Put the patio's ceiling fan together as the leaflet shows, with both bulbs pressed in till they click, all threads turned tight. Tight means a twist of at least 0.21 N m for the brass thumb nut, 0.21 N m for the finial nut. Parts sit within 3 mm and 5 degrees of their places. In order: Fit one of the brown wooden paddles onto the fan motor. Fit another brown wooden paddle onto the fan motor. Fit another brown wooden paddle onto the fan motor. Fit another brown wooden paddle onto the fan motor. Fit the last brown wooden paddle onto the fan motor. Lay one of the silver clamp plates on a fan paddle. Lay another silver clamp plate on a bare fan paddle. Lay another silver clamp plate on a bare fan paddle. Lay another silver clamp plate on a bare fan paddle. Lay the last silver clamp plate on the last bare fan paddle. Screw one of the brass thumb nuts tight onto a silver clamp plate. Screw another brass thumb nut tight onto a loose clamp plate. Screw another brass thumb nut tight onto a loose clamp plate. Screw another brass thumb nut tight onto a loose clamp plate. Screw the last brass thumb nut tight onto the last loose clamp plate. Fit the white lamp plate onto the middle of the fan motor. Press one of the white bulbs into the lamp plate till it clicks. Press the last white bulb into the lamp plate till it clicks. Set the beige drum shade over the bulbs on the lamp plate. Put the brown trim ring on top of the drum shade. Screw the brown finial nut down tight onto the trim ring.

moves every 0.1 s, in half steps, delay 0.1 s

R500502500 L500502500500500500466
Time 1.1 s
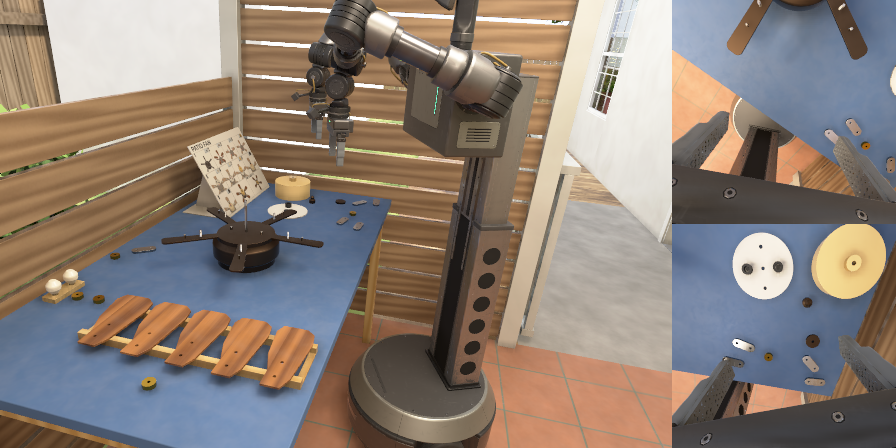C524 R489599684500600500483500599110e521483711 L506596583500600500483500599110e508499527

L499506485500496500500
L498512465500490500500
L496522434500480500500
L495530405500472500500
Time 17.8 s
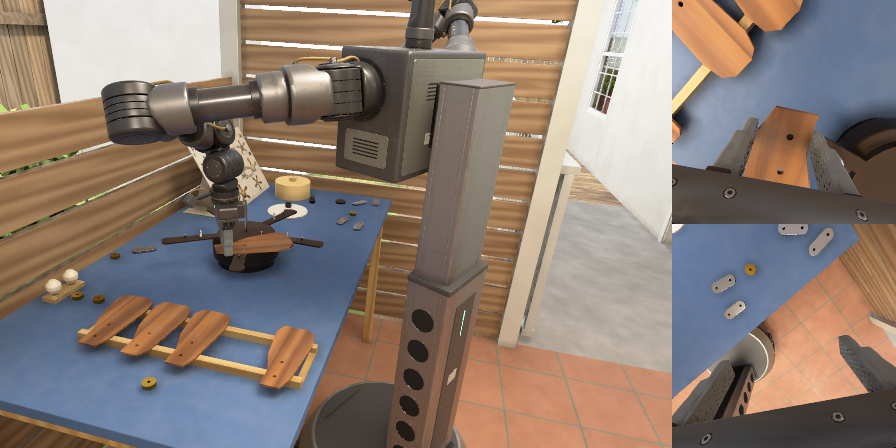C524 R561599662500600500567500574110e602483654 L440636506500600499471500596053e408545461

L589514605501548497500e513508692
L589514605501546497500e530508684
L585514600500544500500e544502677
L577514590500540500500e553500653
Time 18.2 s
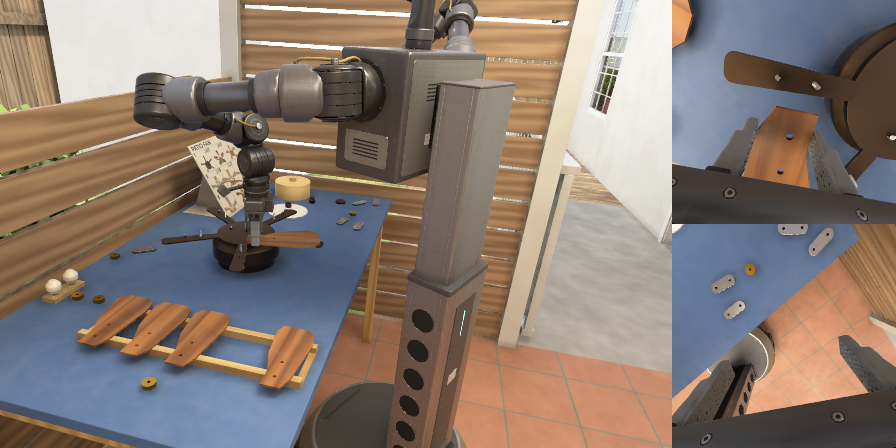C524 R561599662500600500567500574110e602483654 L456639527500600500502500600053e409546498

L562510570500532500500
L544508548501522497500
L522504526
hold
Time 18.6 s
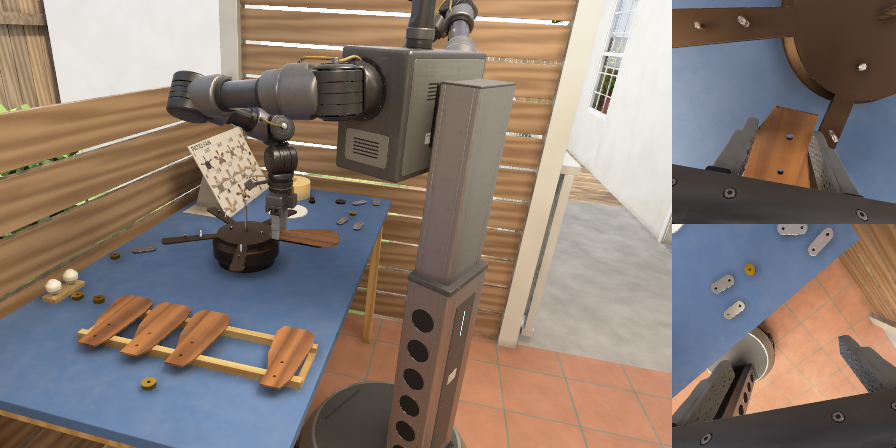C524 R561599663500600500567500574110e602483654 L469640541499600499524501597053e417547522

hold
L499502498500500500500
hold
L503502509
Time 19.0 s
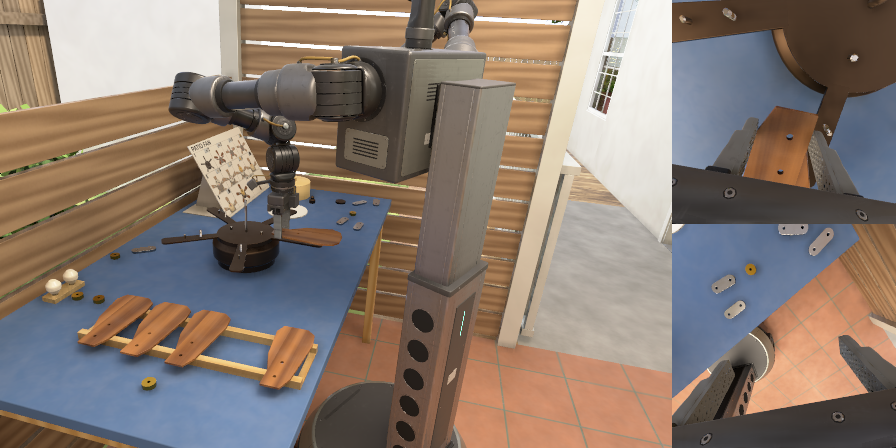C524 R561599662500600500567500574110e602483654 L469641542500600500525500597053e418547523

L507504525
L509506544500502500500
L513506555
L514510552
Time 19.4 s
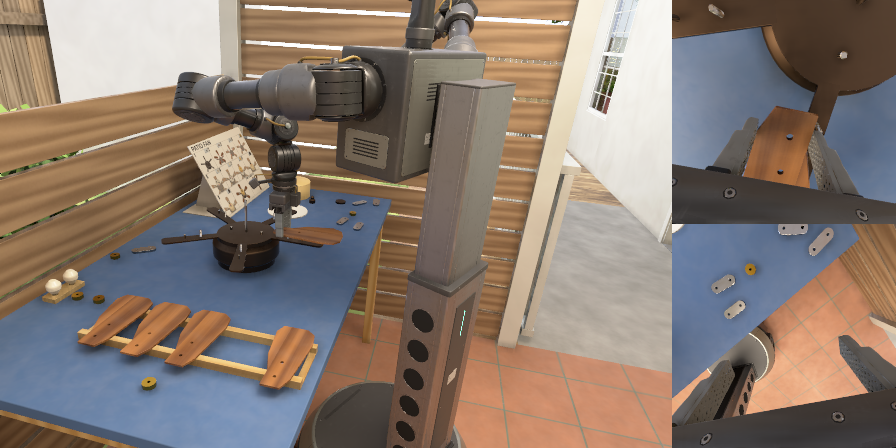C524 R561599662500600500567500574110e602483654 L470641546500600500526500597053e420547526

L510516537
L503522516
L499526504
L499526498
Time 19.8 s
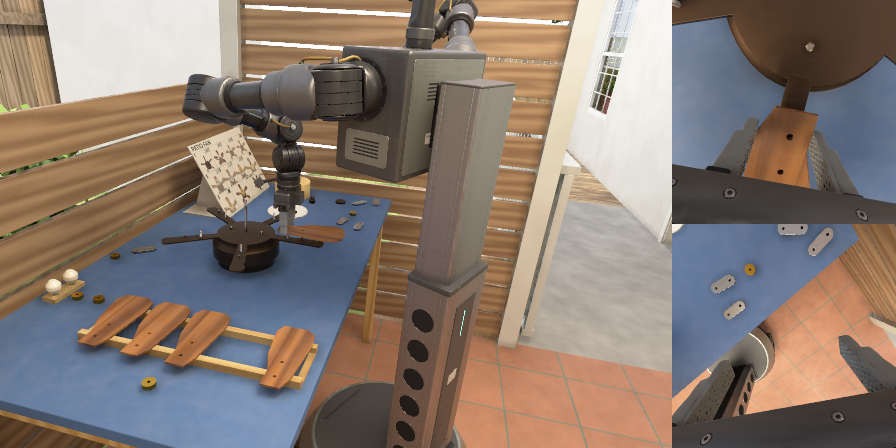C524 R561599663500600500567500574110e602483654 L472643554500600499527501596053e423549531

L499526498
L500526500
L500526500
L500520500
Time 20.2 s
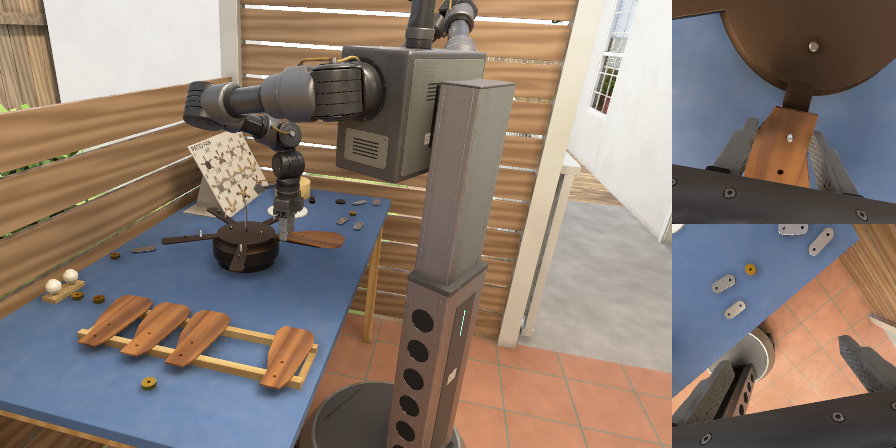C524 R561599662500600500567500574110e602483654 L472648554500600500526500596053e423553530

L499512498
hold
hold
L500504500500500500517
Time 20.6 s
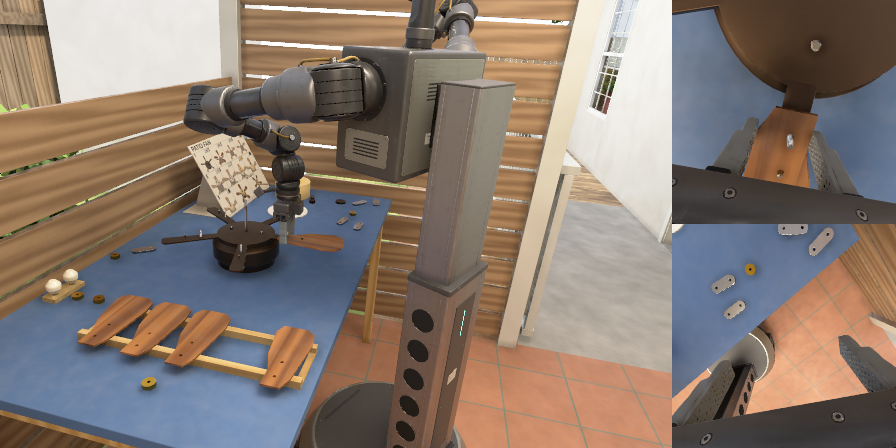C524 R561599662500600500567500574110e602483654 L472650554500600500526500596053e424555530

hold
hold
hold
L500498500
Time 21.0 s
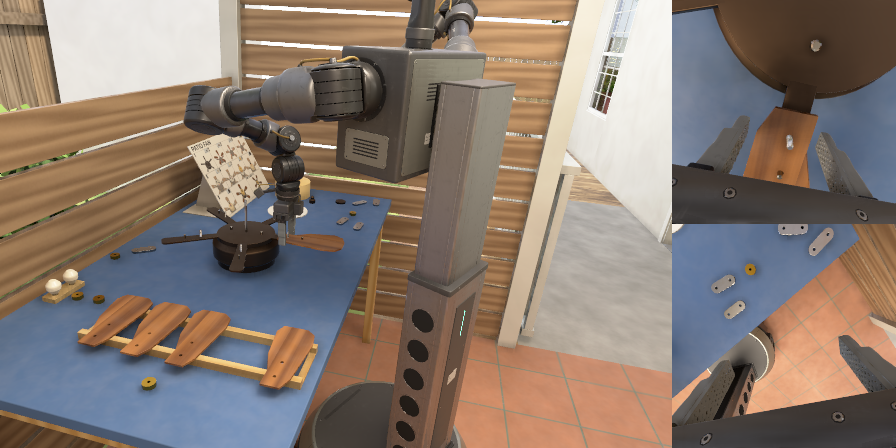C524 R561599662500600500567500574110e602483654 L472651554500600500526500596070e424555530

L500478500
L497454497500500500506
L483438482500494500500
L464440462500484500500
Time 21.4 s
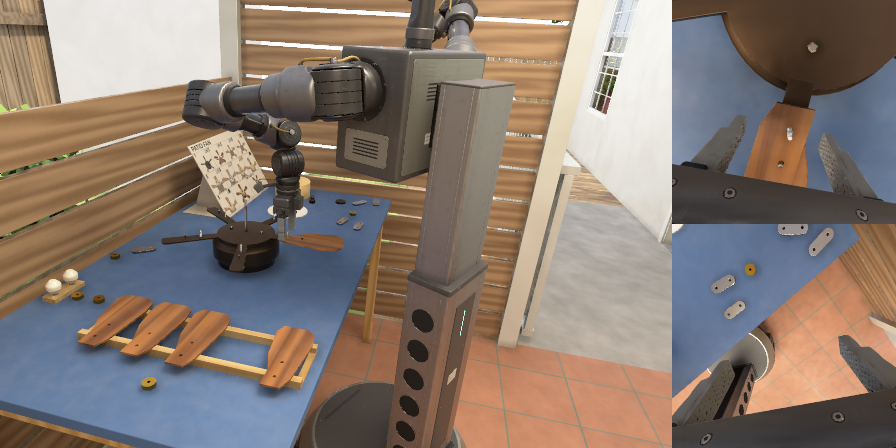C524 R561599662500600500567500574110e602483654 L472645554500600500526500596076e423552530

L437462435500472500500e447454419
L418486414500462500500
L405500402500456500500
L402502398500454500500
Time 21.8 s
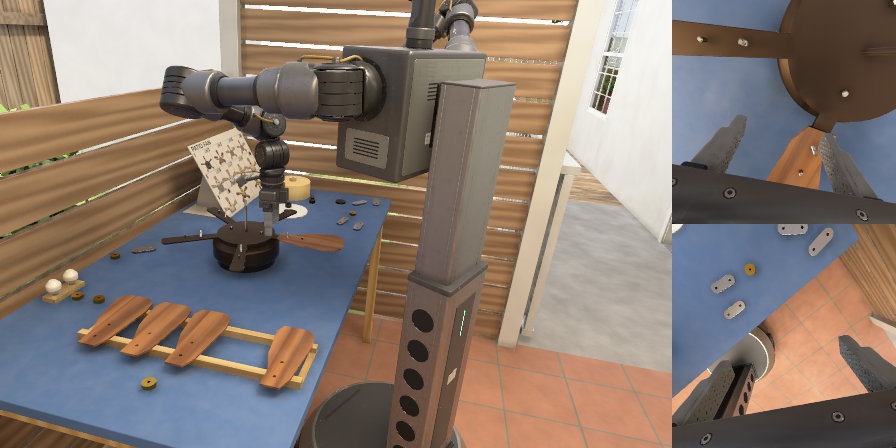C524 R561599662500600500567500574110e602483654 L460638541500600500507500600076e414543517

L402502398500456500500
L404502400498456501500
L404502400498456501500e489478339
L405504402500456500500
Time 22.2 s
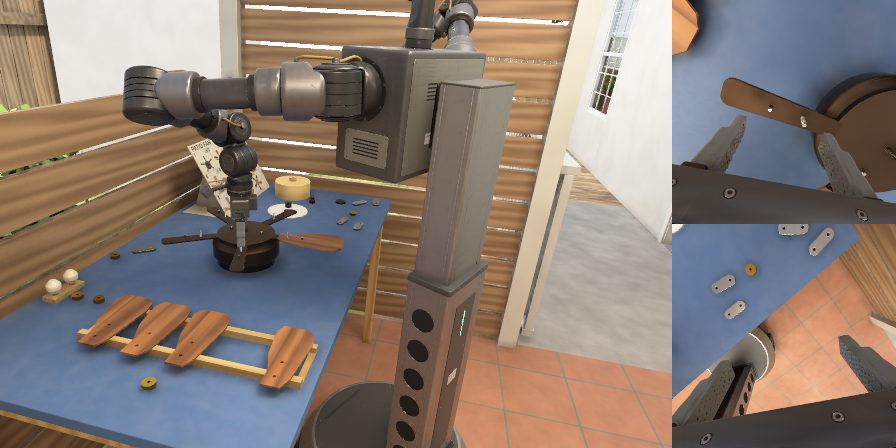C524 R561599662500600500567500574110e602483654 L441638522500600500477500597076e406542485

L405508402500456500500
L403514402500456500500
L405520402500456500500
L405526402501456502500
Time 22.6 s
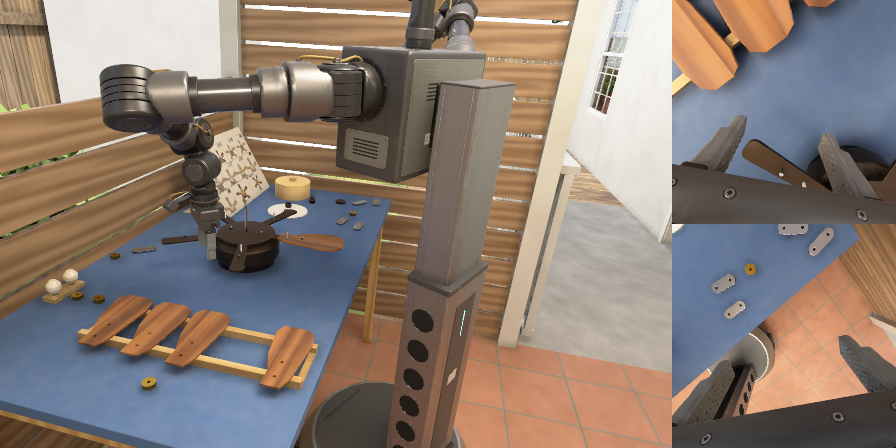C524 R561599662500600500567500574110e602483654 L423640503501600500450500587076e409539456

L405532403499456503500e531498417
L408536405498456501500
L406538405498456501500
L408536405500456500500
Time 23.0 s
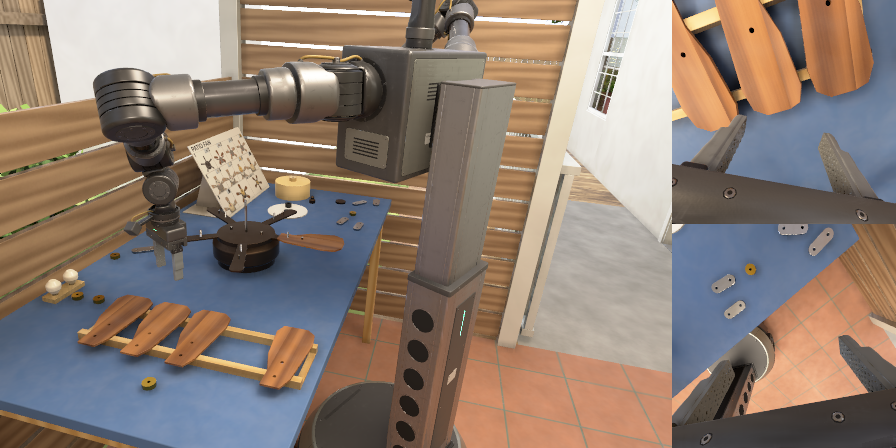C524 R561599662500600500567500574110e602483654 L405645485500600500427501569076e415539439

L406536405501456502500
L407536403501456502500
L413534412501460502500
L419532418499462503500
